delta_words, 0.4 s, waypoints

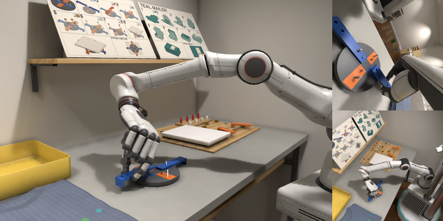R -102 311 737, -31 87 -38, 76 -1 -65, 10, tips 22 45 176, 22 89 177, 10 64 89, -15 61 80, -31 59 73. Base. Camera 358, 0 18 98, 100 0 0

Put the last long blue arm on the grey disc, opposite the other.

R down 2 close 10t504541483i508459481m500500500r500500500l501499501 B500500500
